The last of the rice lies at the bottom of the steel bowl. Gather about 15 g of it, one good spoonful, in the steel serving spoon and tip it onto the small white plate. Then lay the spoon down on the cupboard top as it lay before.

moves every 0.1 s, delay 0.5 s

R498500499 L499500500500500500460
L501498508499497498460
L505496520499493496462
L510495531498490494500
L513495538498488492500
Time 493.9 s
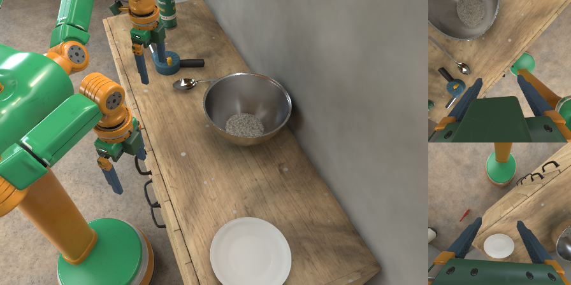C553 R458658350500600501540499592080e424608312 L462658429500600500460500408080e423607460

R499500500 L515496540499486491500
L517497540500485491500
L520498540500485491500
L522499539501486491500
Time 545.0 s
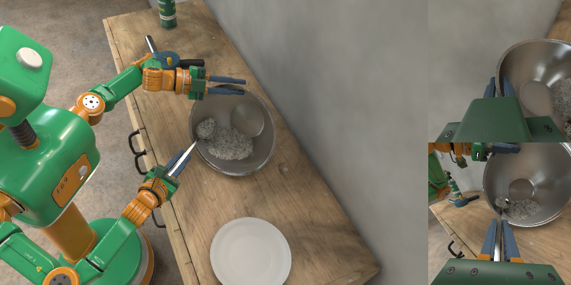C553 R482700391540523589582534455012e423695301 L522664421598517507489583445016e449680458

hold
R498499499500500499500
hold
hold
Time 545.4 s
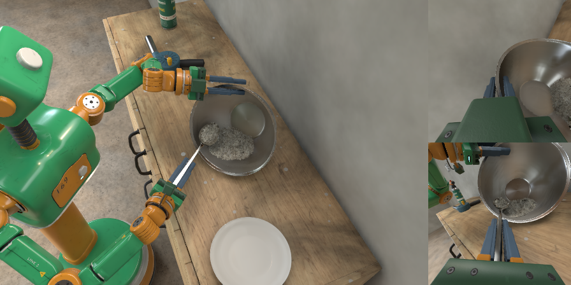C553 R487704387539515591583538458012e421703304 L522664421598517508490583445016e449680458

R503499495498500495500
R507499491496501490500
R510500489494501488500
R512499487494501487500
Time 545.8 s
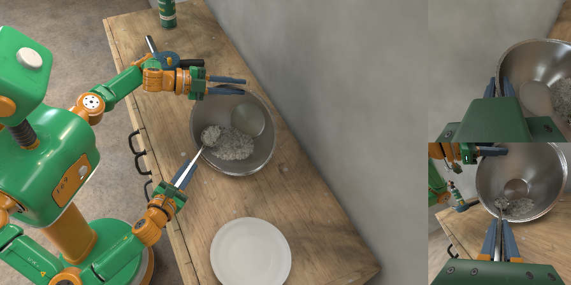C553 R487704387539515591583537458012e421702304 L522664421598517508490583445016e449680458

R513496485493501486500
R514493485493501487500
R512492487494501490500
R509493490495501492500
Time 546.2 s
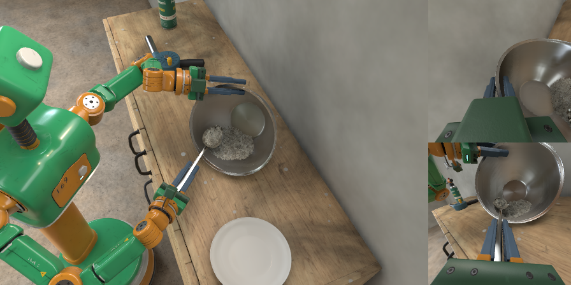C553 R489704384541515590585527456012e421703304 L522664421598517508490583445016e449680458

R505495494
hold
R498499499
hold
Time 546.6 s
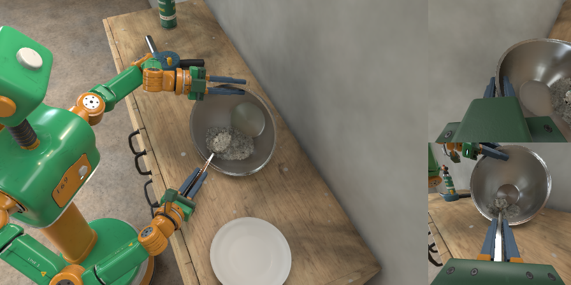C553 R496702378545516588588506454012e423701305 L522664421598517508490583445016e449680458

hold
hold
R498499500
R498499500499500499500
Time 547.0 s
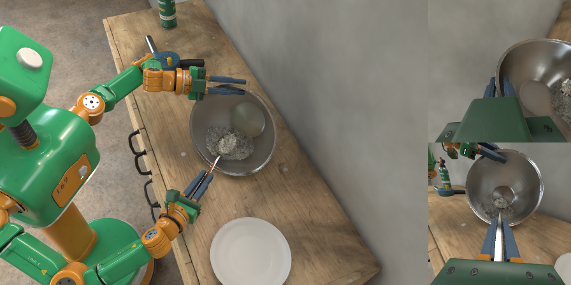C553 R498701376547517587588500453012e423700305 L522664421598517508490583445016e449680458

R501500500496500496500
R506501500493500493500
R509501500489500490500
R511501499487500488500
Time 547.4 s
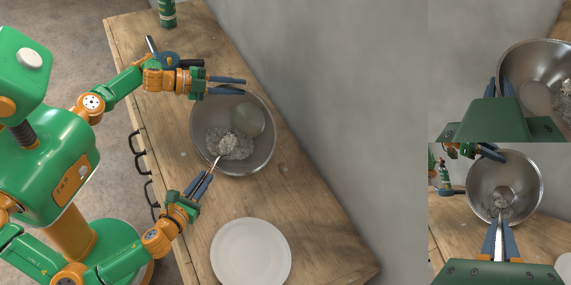C553 R498701376547517587588500453012e423700305 L522664421598517508490583445016e449680458

R511502499486499487500
R511502500486499487500
R511502500487499487500
R512502500487498486500
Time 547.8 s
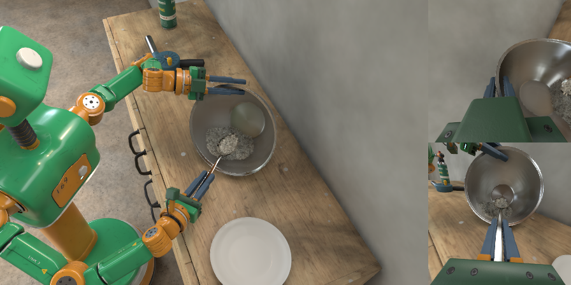C553 R500702376548521585588490453012e425698306 L522664421598517508490583445016e449680458

R511503501487497486500
R509505501488498486500
R503506503491498489500
R497506506494498492500
